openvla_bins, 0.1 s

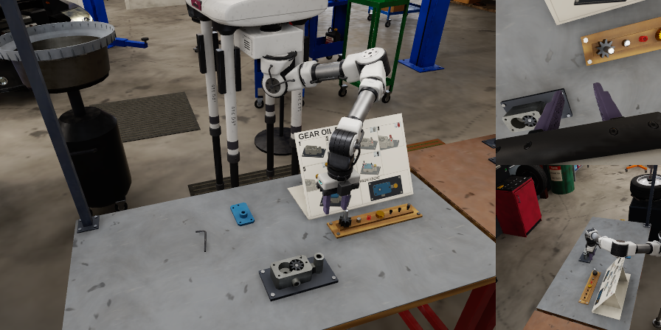R 260 126 1114, 4 83 55, 96 -19 22, 47. Base. Camera 872, -3 -83 -55

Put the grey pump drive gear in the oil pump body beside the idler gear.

137 124 137 128 128 128 109 128 128 128
